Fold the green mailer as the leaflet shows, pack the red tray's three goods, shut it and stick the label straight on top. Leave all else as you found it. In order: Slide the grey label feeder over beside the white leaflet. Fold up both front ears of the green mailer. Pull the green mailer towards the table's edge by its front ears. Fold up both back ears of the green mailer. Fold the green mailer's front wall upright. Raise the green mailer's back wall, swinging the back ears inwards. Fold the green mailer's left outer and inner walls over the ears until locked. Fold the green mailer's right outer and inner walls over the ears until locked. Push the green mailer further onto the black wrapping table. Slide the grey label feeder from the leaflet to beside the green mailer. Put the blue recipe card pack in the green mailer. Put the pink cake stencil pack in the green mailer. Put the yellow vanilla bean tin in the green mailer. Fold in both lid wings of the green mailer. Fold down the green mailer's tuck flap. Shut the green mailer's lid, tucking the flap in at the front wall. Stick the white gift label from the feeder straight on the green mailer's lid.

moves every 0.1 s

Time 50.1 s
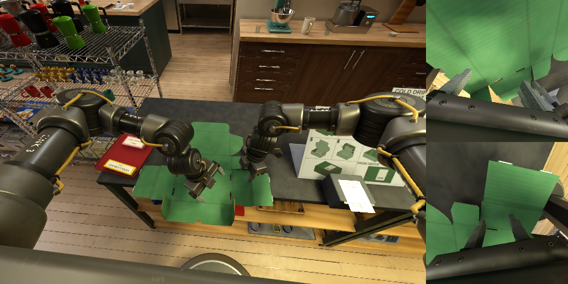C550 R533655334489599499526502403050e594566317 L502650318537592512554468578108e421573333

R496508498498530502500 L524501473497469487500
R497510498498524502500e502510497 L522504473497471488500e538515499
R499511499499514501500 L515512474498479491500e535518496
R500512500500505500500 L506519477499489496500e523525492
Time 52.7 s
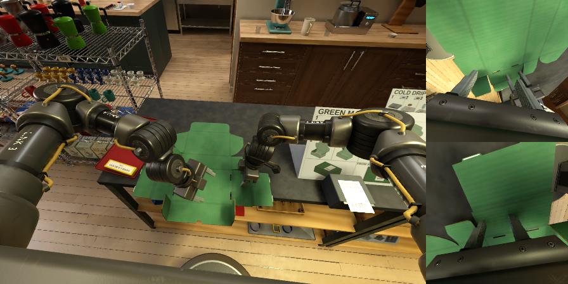C550 R532664334487599501489500401050e595574315 L494640317545588517545462581075e412567333

L465499541505529508463
L463499543506530508500
L461499543506530508500
L461499543506530508500e480481492
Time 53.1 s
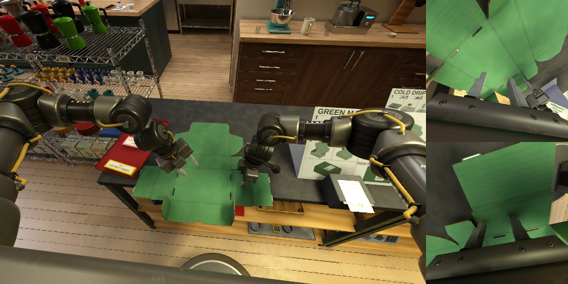C550 R532664334487599502490500401050e595574316 L477639335539592506579464550045e393563326

L461499544506530508500e489479496
L461499544506530508500
L462499543506530508500
L468502537505526507500
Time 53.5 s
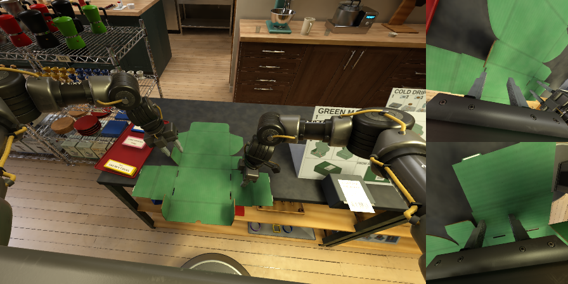C550 R531663334487599502490500401050e595573316 L461638353529596499595471508045e390554325

L475506530504520505500
L486509519503512503500
L496511508502505501500
L501509502
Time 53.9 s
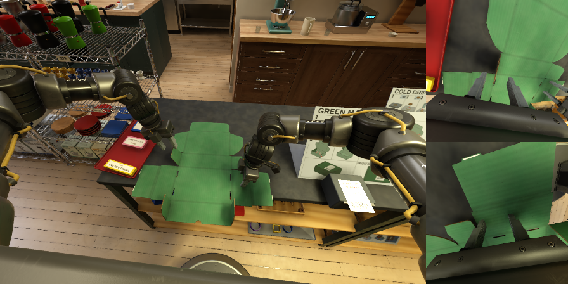C550 R531663334487599502489500401050e594573316 L456642360526597498596474492045e392554326

hold
hold
L505514500499500498500
L511526499499500495500
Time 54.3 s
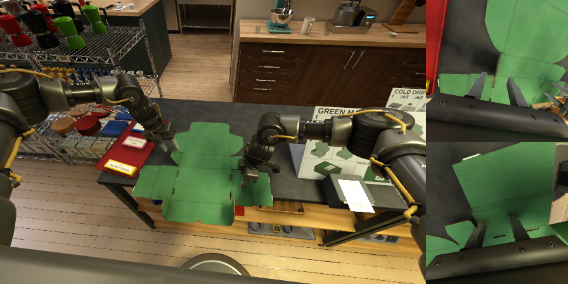C550 R531663334486599502489500401050e594573316 L457646359528596497596472492045e392556327

L516522499499500494500
L521511500500500493500
L530503499500500492500
L536502498499500492500
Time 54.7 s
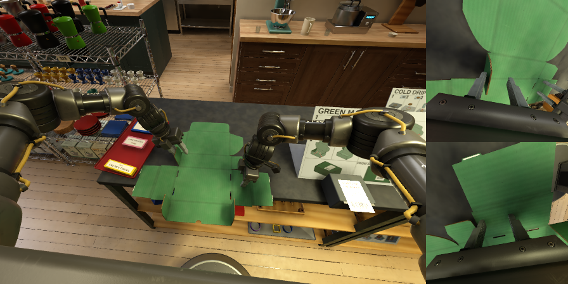C550 R532663334487599502490500401050e595573316 L468650359538592497592462492045e395563327

L534508498499500494500
L528514499500500496500e517511506
L520517499
L512517500
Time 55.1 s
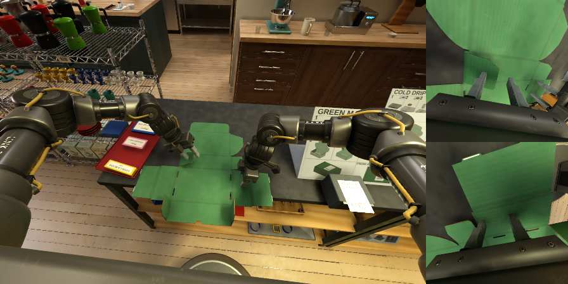C550 R531664334486599502489500401050e594574316 L479657358542591496590458492045e401568329

L505514500
L502509501
hold
L500502501
hold
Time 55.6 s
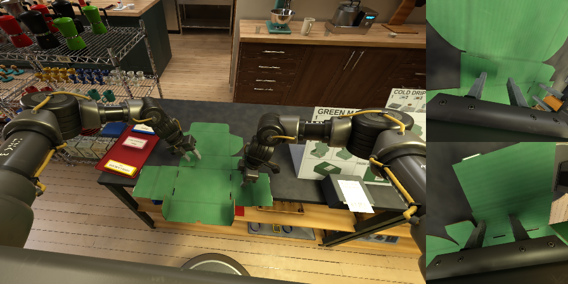C550 R531664334486599502489500401050e594574316 L480659358542591497590458492045e403571330

L499499501
L493487501500500502500
L485476502500500504500
L474478503500500509500
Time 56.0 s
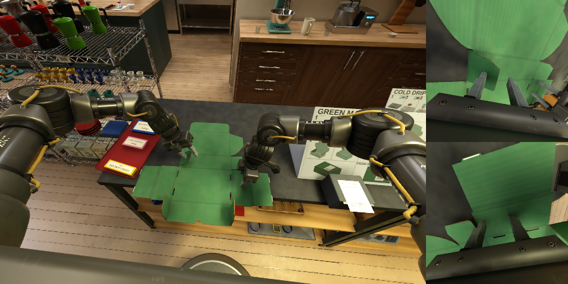C550 R531664334486599502490500401050e594574316 L475653358538592497592462492045e401566330

L467488504501500514500
L469498504501500516500
L478505503501500516500
L488505502500500511500
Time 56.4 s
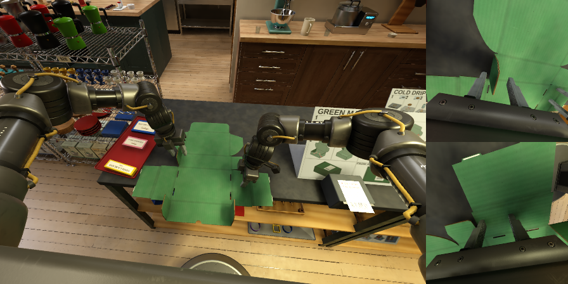C550 R531664334487599502490500401050e594574316 L464652359517598499598483492045e403559331

hold
L499501501
hold
hold
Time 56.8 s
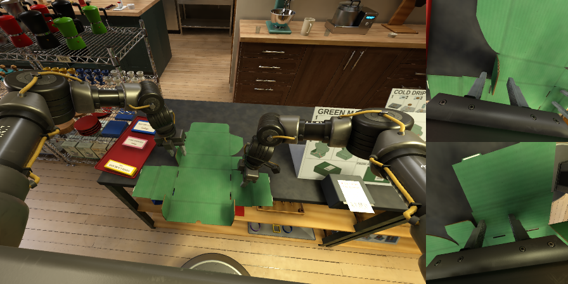C550 R531664334487599502489500401050e595574316 L463652359516599498598484492045e404559332

L500509501501500508493
L499516500501500516479
L500515500501500513500
L500510501500500505469
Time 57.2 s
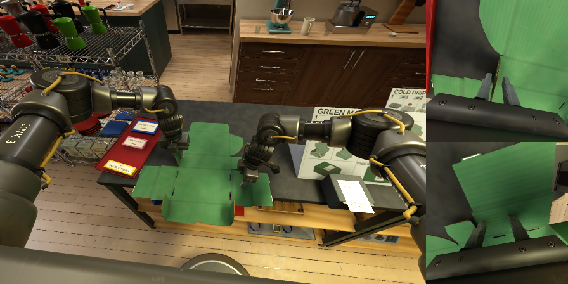C550 R531664334486599502490500401050e594574316 L462657359500600500600500492017e413560334

L499506501
hold
hold
hold
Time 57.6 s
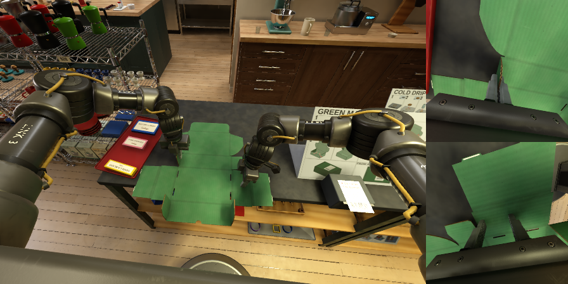C550 R531664334486599502489500401050e594574316 L463658359500600500600500492002e415561334

hold
R500496500
R501485500501497501500
R508477501504485502500
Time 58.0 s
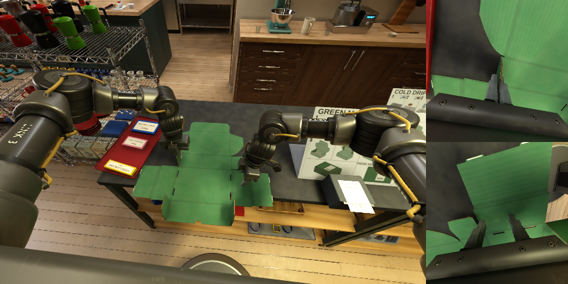C550 R532660334486599502494501400050e595572315 L463657358500600500600500491002e415560334

R516477502507473502500 L501502500
R519485506509467503500 L507502500
R518492511509465503500 L515502500
R519498515509465503500 L522502500
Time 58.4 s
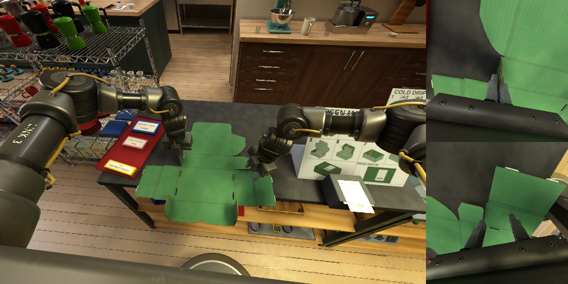C550 R540654337480598507542515410050e606566312 L466657359500600500600500492002e417561335

R519501517509465503500e518493492 L526502500500501500500
R519502517509465503500e516493493 L527502500e525500503
R519502518509465503500e514494493 L527502500500501499500
R519502517509466503500 L524502500
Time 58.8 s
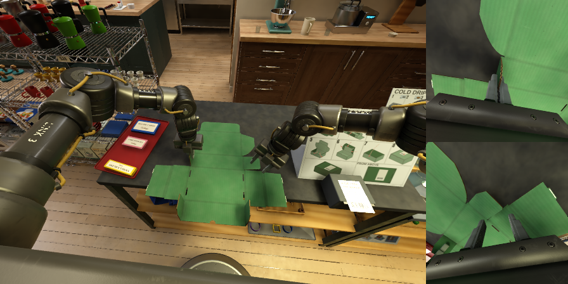C550 R548654344472596507579527445050e613562309 L477657359500600500600500491002e427560336

R518502516509467503500 L519502500
R516502515508471502500 L511502499
R513502512506476502500
R508501508504483501500
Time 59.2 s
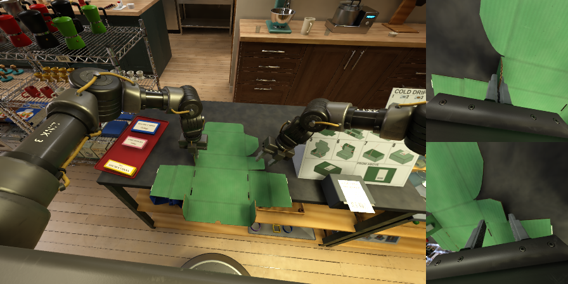C550 R554655350466594504593534484050e615561307 L481657359500600500600500490002e432561336

R505500505503490501500
R502500502502495500500 L501502500500501500500
hold
R500501500500500500500
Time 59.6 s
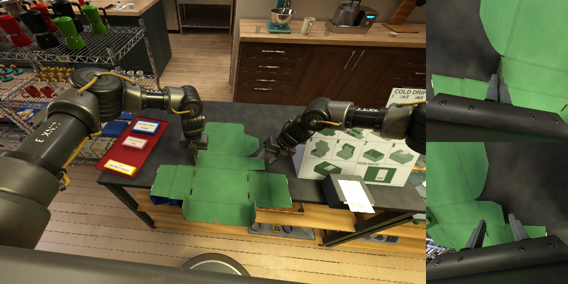C550 R555655351466594504594534491050e615561307 L481657359500600500599500490002e432561336

hold
R499502500500500501500
R498508501500500504500
R497515503500500507500
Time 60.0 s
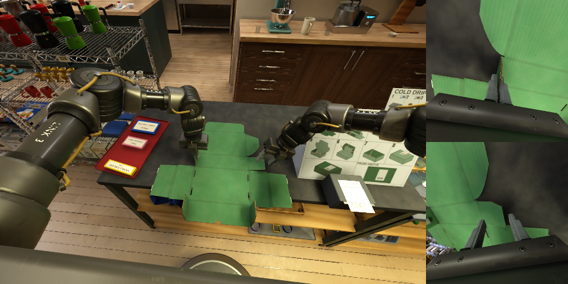C550 R555657351462593504592538491050e616562307 L481657359500600500599500490002e432561336

R496514503500501506500
R494509501500501504500
R491504501
R491501500500500500497
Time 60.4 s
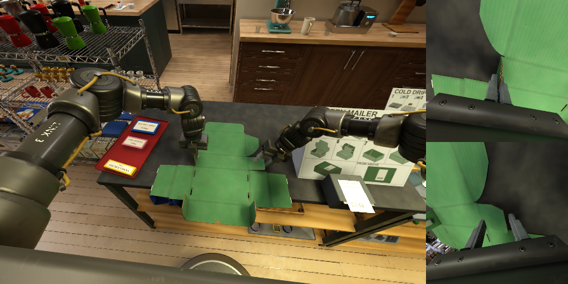C550 R552661352458591504590542490050e616567306 L481657359500600500599500490002e432561336

R491493501
R493486501
R490482502500499499500
R486482502500499496500
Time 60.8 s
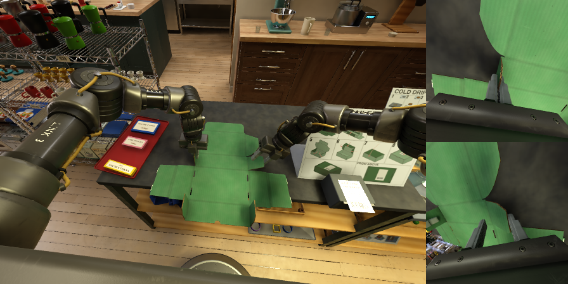C550 R548655352460591504591541491047e614564308 L481657359499600500599501490002e432561336

R477484503500500494500e479483513
R468489503500500495500
R462494503500500500497
R461499504500500505497
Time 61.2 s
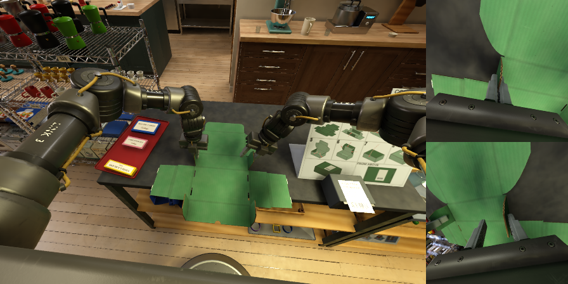C550 R535651353463593504592538491047e605560313 L481657359500600500599500490002e433561336

R467507504500500506500
R472513503500500504500
R481517502
R488517501501500501500
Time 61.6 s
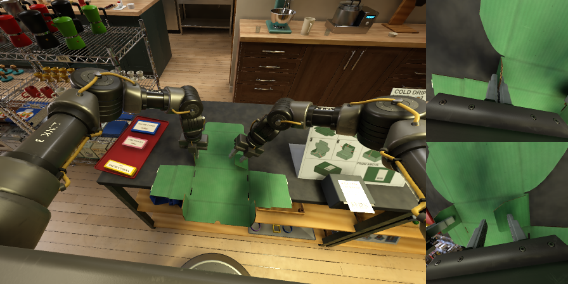C550 R524657355458591504590542491044e597566316 L481657359500600500599500490002e432561336

R495513500
R498508500
R500504500
R500502500
hold
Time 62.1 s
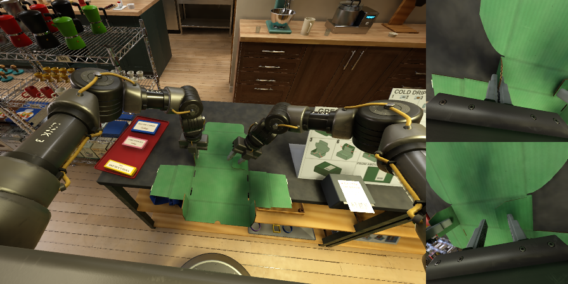C550 R523659355458591505590542491044e596569316 L481657359500600500599500490002e432561336

R501499500
R507487500499500498500
R515475499499500496500
R526477498499500491500
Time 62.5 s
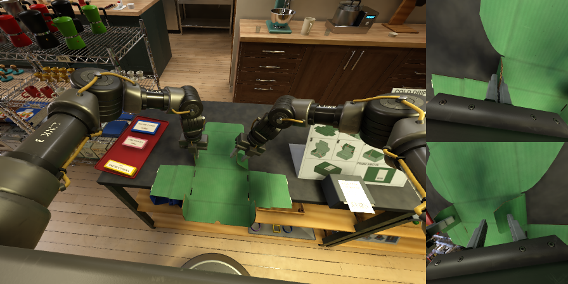C550 R528653354462592504592538491044e597564316 L481657359500600500599500490002e432561336

R534487497499500486500e501472502
R531498497498500484500
R523504498498500485500
R512505500499500490500
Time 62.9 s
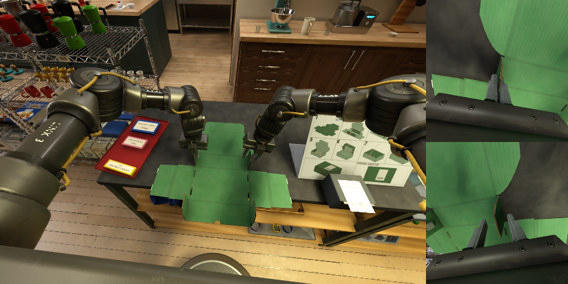C550 R539651353482598502598518490044e595556317 L481657359500600500599500490002e432561336

R504502500
hold
hold
hold
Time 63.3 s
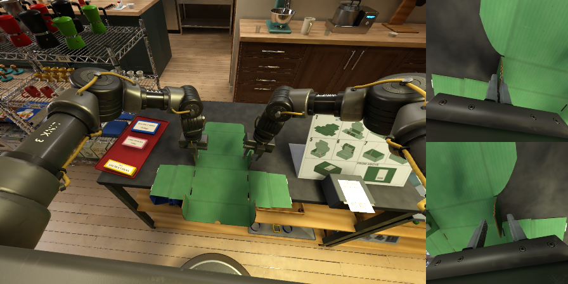C550 R540652353484599502598516490044e594555318 L481657359500600500599500490002e432561336

L500502500500500499528
hold
hold
hold
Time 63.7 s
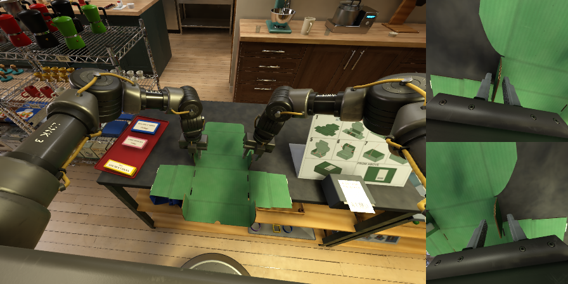C550 R540652353484599502598516490044e594555318 L481658358501600500599499490030e432561336

hold
L500499499
R499500489499501496506 L499494489500500500515
R497501465499502489500 L497485469
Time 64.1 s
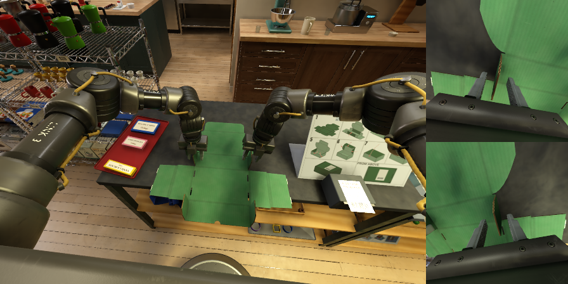C550 R539652349488599501599512489049e593555318 L481656355500600500599500490045e430561336

R495501455498508488500 L500481456500495498540
R494501467497522493500 L508485455499485494540
R495503483496533498500 L517492461498476490540
R496505493496536501500 L524498467496471488535
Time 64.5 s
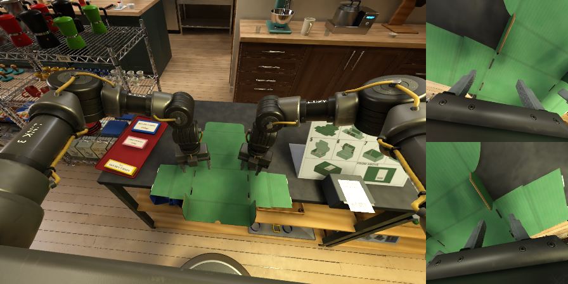C550 R537653337497600498589502455050e590557319 L486650337511599500598489515095e422561335

R496506496497537503500e505511498 L527500471496469487500e489517496
R495505496498537503500 L526499472496468487500e492517496
R494503496498536503500 L525499472497468487500e495520496
R494503496497536503500 L525499472497467487500e499522496
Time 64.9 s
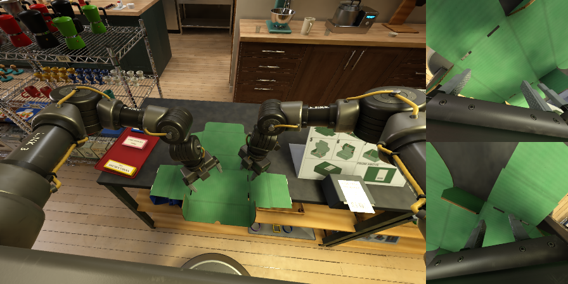C550 R535655335491600498552503415050e593562318 L497650325529595505576474559108e418569334

R495504497497536503500 L526499473497467486500e504522496
R496506498498536502500 L526499474497468486500
R496507498498534502500 L524500473496469487500
R496508498498529503500 L523501473496469487500
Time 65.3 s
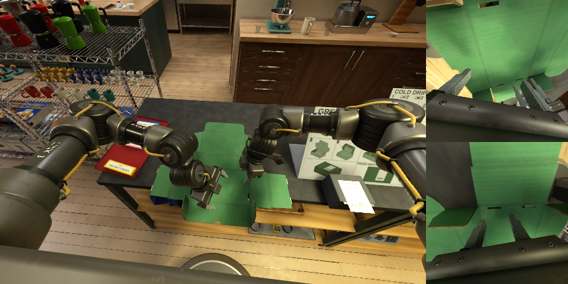C550 R533658334487599500503501400050e595568316 L507650313543589518534466588108e423579332

R497510498499521502500 L519507473497473489500
R499512499499510501500 L512516474499483493500
R499512500 L505520478500492497500
R499511500500500500500 L500516485500497499500
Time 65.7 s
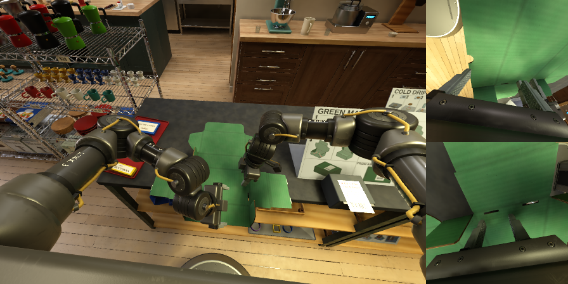C550 R532663334486599501489499401050e595573315 L511657303546585526510466593108e434589329

R499509500 L499510492
R500508500
R500508499
hold
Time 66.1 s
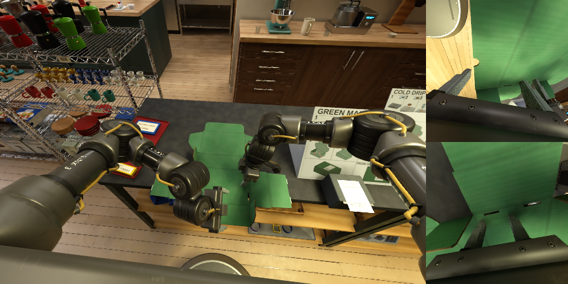C550 R532664335486599502489500401050e595575315 L511658302546585527510465593108e435592328

hold
hold
L500507501
L500514501
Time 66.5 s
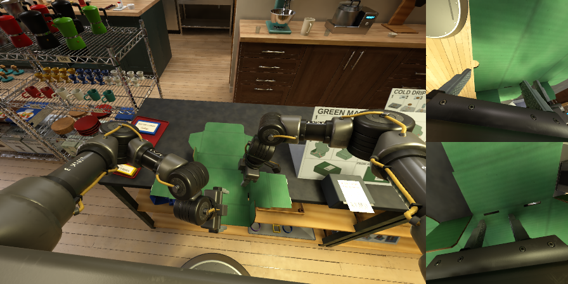C550 R532664335486599502489500401050e595574315 L511660302546585527510465593108e433594328

L500517501499500500500
L500515502e490511492
L501505505e496501498
L501495508500500500500
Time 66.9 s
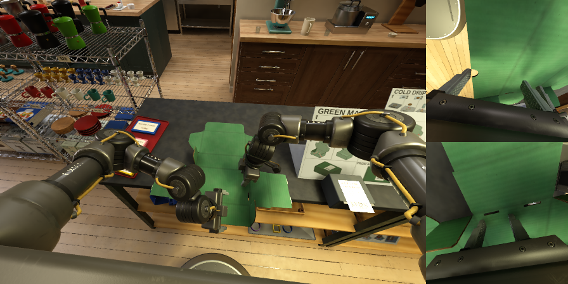C550 R532664335486599502489500401050e595574315 L512664303545585526510466593108e429598325

L500487507
L500482505
L501480505
L502480507
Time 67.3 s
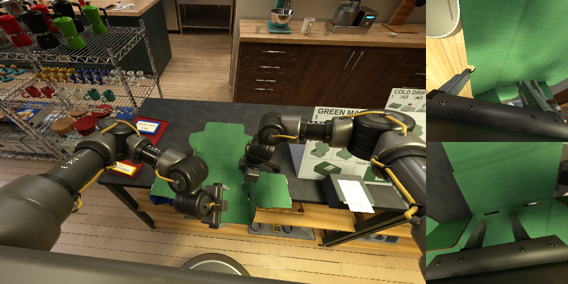C550 R532664335486599502489500401050e595574315 L512657305545585526510466594109e432591329

L502481510499498503500
L502482513498498505500e526459513
L503484516498497507500e525453514
L503487519497497507500e518456510
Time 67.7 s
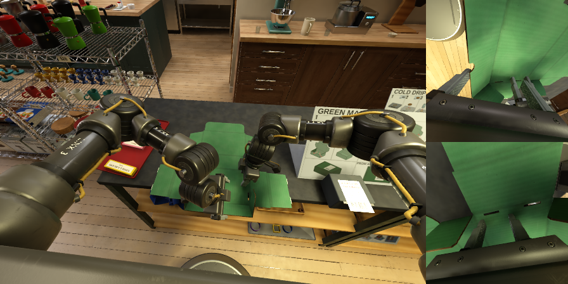C550 R532664335486599502489500401050e595575315 L512650309538590524511470595109e441576334

L503494522494497507500e505471506
L503503524491497508500e497487504
L503515525489498507500e494502500
L503524524488499506500
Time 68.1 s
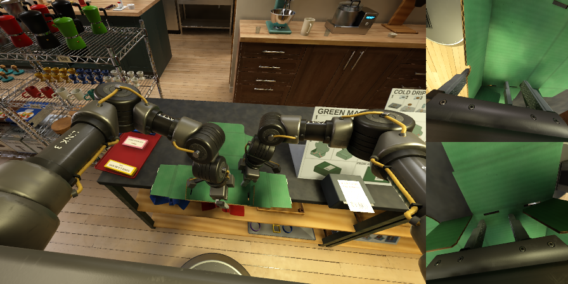C550 R532664335486599502489500401050e595574315 L513653318527596511511486598109e442569335

L501529519487499505500
L501529514488499504500
L501523509493499502500
L501515506
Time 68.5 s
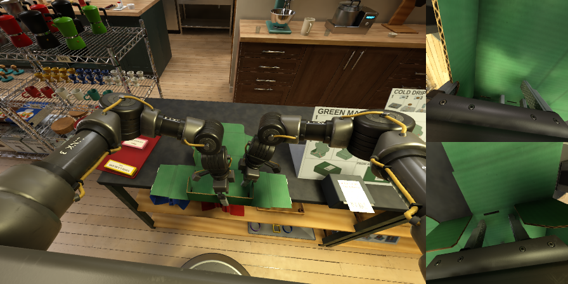C550 R532664335486599502489500401050e595574315 L514662322522597497510501599109e442575334

L500512504500500500500
L500511503
L500510502
hold
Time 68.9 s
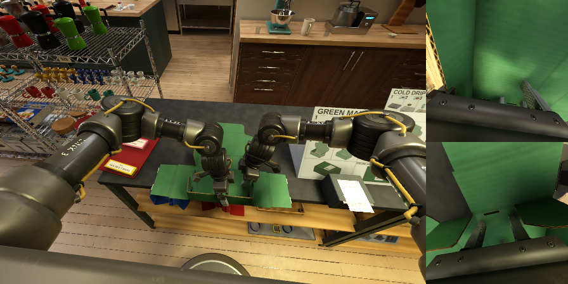C550 R532664335486599502489500401050e595575316 L514664323523597499510498599108e442577334

hold
hold
R500486499499500500510
R501463500e505473504
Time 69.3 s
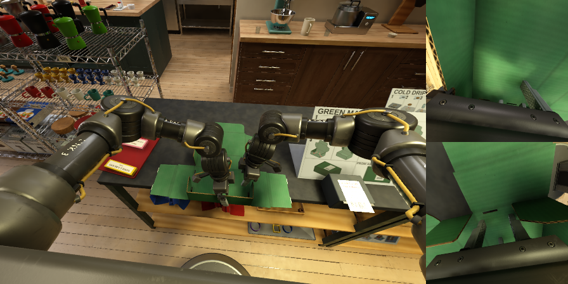C550 R532659334486599501489500401050e595573316 L514664323523597500510498599108e442577334

R502448503e506460505
R504450506500500499529e502454505
R510467522499500495500e490458507 L499508501
R517485539498499491500e478464509
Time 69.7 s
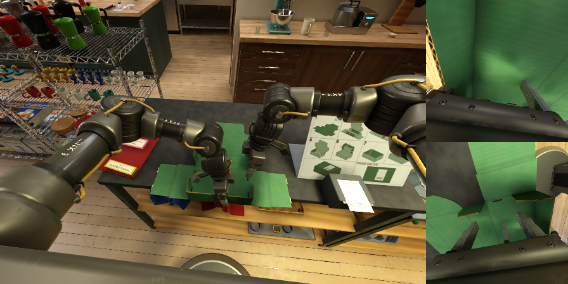C550 R535642341491600501489500401084e595555318 L514664323523597500510497599109e442577334

R518503545498499491500e473480509
R515516541499500493500
R510527527500500496500
R504532512
